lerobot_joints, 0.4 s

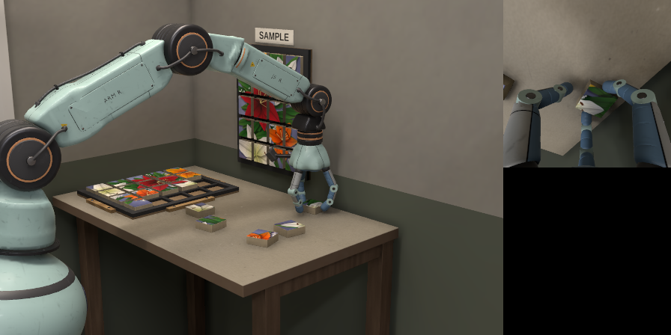R joints 10 47 61 2 61 -16, 611 -108 20, 0 0 -100, 100 10 0, 54, tips 0 -33 146, 31 17 147, -32 17 147. Torso joints 208. Base. Camera -568 -1231 542, 64 72 -26, 75 -67 -1
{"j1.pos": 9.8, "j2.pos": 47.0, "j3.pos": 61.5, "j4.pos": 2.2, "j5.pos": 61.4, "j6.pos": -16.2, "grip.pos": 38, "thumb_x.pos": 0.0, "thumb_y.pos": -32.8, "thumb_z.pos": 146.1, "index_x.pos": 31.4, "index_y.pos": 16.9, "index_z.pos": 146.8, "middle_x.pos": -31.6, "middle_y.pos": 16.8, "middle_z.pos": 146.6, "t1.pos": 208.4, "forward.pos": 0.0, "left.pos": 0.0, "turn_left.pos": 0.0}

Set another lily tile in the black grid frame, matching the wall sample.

{"j1.pos": 9.8, "j2.pos": 46.9, "j3.pos": 61.3, "j4.pos": 2.2, "j5.pos": 61.7, "j6.pos": -16.2, "grip.pos": 26, "thumb_x.pos": 0.0, "thumb_y.pos": -31.3, "thumb_z.pos": 145.5, "index_x.pos": 24.4, "index_y.pos": 14.6, "index_z.pos": 145.0, "middle_x.pos": -24.5, "middle_y.pos": 14.2, "middle_z.pos": 144.7, "t1.pos": 208.4, "forward.pos": 0.0, "left.pos": 0.0, "turn_left.pos": 0.0}
